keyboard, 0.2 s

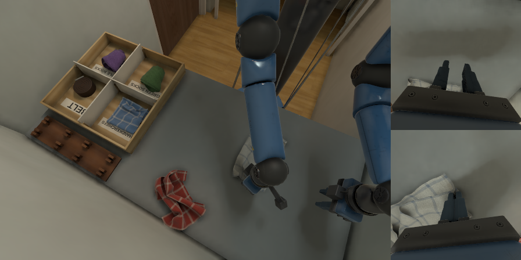R 167 717 87, 0 100 0, -74 0 -67, 4. L 361 640 26, -7 100 5, -50 0 -87, 31. Base. Camera 731, -4 93 37, 100 4 0

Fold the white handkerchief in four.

R> r5 w1 z3
